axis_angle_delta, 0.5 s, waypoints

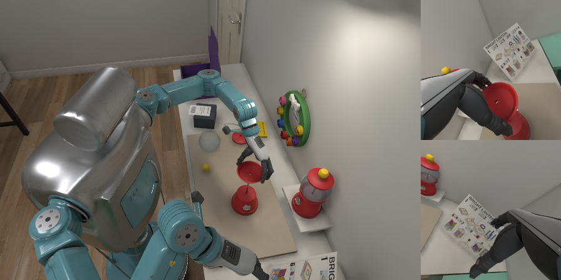R 499 -210 414, 0 0 -100, 100 0 0, 96, tips 15 -12 123, 21 106 124, 4 106 125. L 483 180 251, -10 -28 -96, -90 44 -3, 92, tips 17 11 123, 23 -99 124, 4 -93 125. Base. Camera 499 -402 1051, -19 64 -75, 96 29 0

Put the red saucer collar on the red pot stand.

right position: 0.0 0.0 0.0
left position: 0.0 0.0 -7.2; rotation: 0.67 -0.57 0.47 0.1; gripper: 7.7; thumb: 0.1 -1.0 0.2; index: 0.0 0.7 0.1; middle: 0.0 0.4 0.0
base: 0.0 0.0 0.0
